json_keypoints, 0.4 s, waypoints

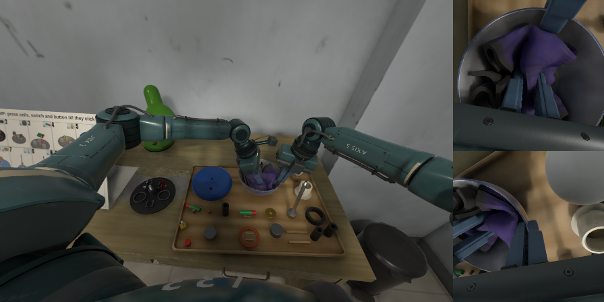R 537 58 63, -6 24 -97, 26 -93 -25, 3. L 526 129 36, 13 -40 -91, -96 -27 -1, 15. Base. Head 28 40. Camera 104 40 509, 68 36 -64, 47 -88 0
{"right": {"points": [544.1, 29.6, 179.2, 534.4, 68.9, 65.6, 540.3, 47.6, 60.0]}, "left": {"points": [511.2, 177.2, 145.1, 509.5, 124.1, 36.1, 543.1, 133.5, 36.6]}, "base": [0.0, 0.0, 0.000], "head": [0.490, 0.699]}

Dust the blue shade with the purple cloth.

{"right": {"points": [543.6, 29.9, 179.7, 533.5, 69.8, 66.3, 539.7, 47.7, 60.5]}, "left": {"points": [481.2, 188.0, 143.8, 481.5, 135.7, 34.8, 509.3, 143.3, 35.1]}, "base": [-0.3, 0.1, 0.000]}
